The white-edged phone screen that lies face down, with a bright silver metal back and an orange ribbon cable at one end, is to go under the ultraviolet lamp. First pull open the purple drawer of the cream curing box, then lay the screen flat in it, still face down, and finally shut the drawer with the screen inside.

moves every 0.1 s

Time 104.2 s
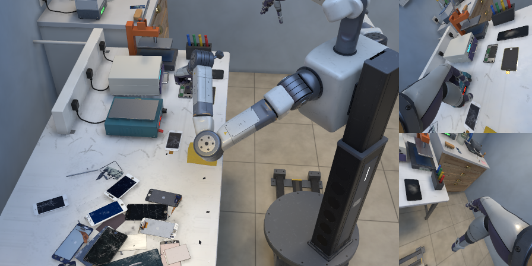C544 R572765715500600500437500578096t515488623i521606624m504606625r487607622l472604602e661756701 L478789608500600500563500423006t515473625i521438626m505465573r491467567l480466563e497784519

L496510536503487506500
L495512544503484507500
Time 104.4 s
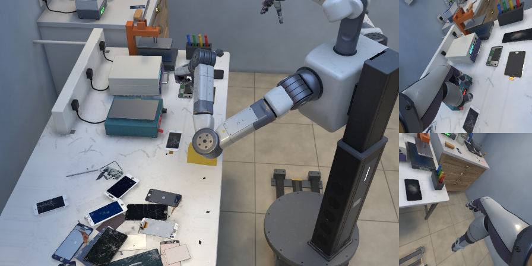C544 R572765715500600500437500578096t515488623i521606624m504606625r487607622l472604602e661756701 L477791615496600501570504429006t515473625i521438626m505465573r491467567l481466563e496787526

L495513545504483507500
L495512544504483508500
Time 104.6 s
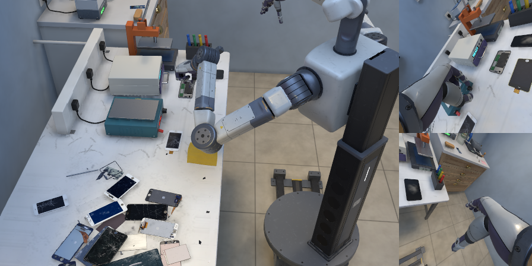C544 R572765716500600500437500578096t515488623i521606624m504606625r487607622l472604602e661756701 L475793625491600503578509438006t515473625i521438626m505465573r491467567l481466563e496791536

L495513544504483508500
L494513544504483508500
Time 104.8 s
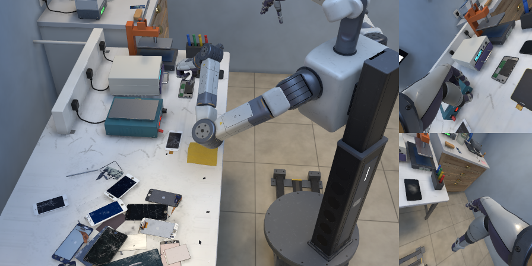C544 R572765715500600500437500578096t515488623i521606624m504606625r487607622l472604602e661756701 L474796634485599504584515448006t515473625i521438626m505465573r491467567l481466563e497793546

L492515544504483507500
L491516545503483507500
